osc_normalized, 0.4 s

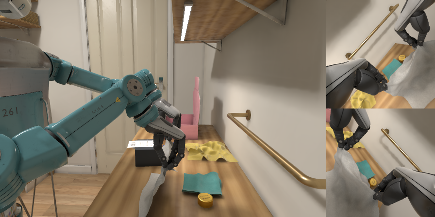R 584 -47 135, 0 0 -100, 97 22 0, 0, tips 16 36 124, 21 49 125, 4 46 125. L 578 123 151, 0 0 -100, -98 20 0, 0, tips 15 -39 125, 22 -50 126, 4 -46 125. Base. Camera 600 -537 378, -7 98 -19, 100 7 0

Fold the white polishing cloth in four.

[-0.005, -0.084, 0.148, 0.001, -0.002, -0.014, 1.00, 0.000, 0.000, 0.000, 0.000, 0.000, 0.000, 0.000, 0.000, 0.000, 0.024, -0.028, 0.154, 0.000, 0.000, 0.000, 1.00, 0.000, 0.000, 0.000, 0.000, 0.000, 0.000, 0.000, 0.000, 0.000, 0.000, 0.000, 0.000]
